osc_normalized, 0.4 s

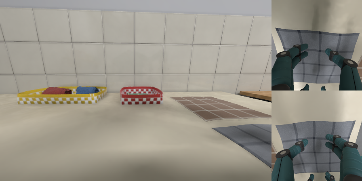R 268 -442 835, -1 -1 -100, -100 -1 1, 46, tips 0 -32 146, 12 31 147, -12 31 147. L 264 -275 829, 0 0 -100, 100 2 0, 45, tips 0 32 146, 12 -30 147, -12 -31 147. Base. Head -3 12. Camera 185 -5 933, 98 -5 -21, -5 -100 0

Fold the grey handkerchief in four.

[0.043, -0.001, -0.113, 0.000, 0.002, -0.063, 0.28, 0.000, 0.000, 0.000, 0.000, 0.000, 0.000, 0.000, 0.000, 0.000, 0.053, -0.008, -0.109, 0.002, 0.001, 0.019, 0.28, 0.000, 0.000, 0.000, 0.000, 0.000, 0.000, 0.000, 0.000, 0.000, 0.000, 0.000, 0.000, 0.000, 0.000]
